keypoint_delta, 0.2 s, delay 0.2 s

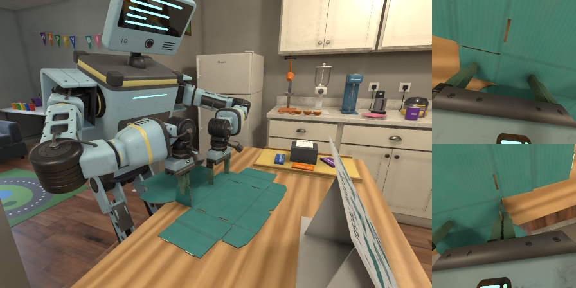R -108 365 656, 0 100 0, -56 0 -83, 2. L 10 409 848, 0 100 0, -56 0 -83, 110. Base. Camera 1274, 0 30 95, 100 1 0

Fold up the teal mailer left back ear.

R501500498497501497502501505 L500484500494499496500500503 B500500500
